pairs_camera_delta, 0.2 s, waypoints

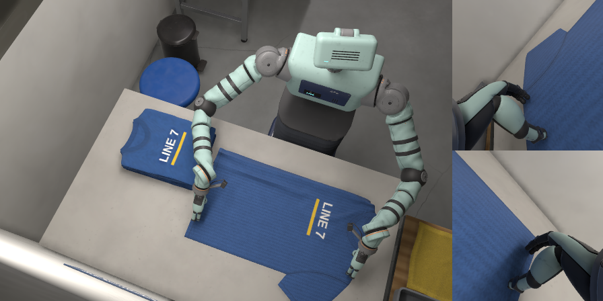R -100 238 1553, 1 39 92, -36 86 -36, 60, tips 13 3 105, 17 75 105, 4 76 106. L 468 425 1466, 2 39 92, 36 -86 36, 61, tips 12 -3 104, 18 -76 105, 4 -76 105. Base. Camera 1546, -2 -39 -92

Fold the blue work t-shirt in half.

R: position x=+0 y=+0 z=+2 grip=+1 thumb thumb_x=+0 thumb_y=+0 thumb_z=+0 index index_x=+0 index_y=+0 index_z=+0 | L: position x=+0 y=+0 z=+2 grip=+1 thumb thumb_x=+1 thumb_y=+0 thumb_z=+0 index index_x=+0 index_y=+0 index_z=+0 middle middle_x=+0 middle_y=+0 middle_z=+0 | base forward=+0 left=+0 turn_left=+0.0
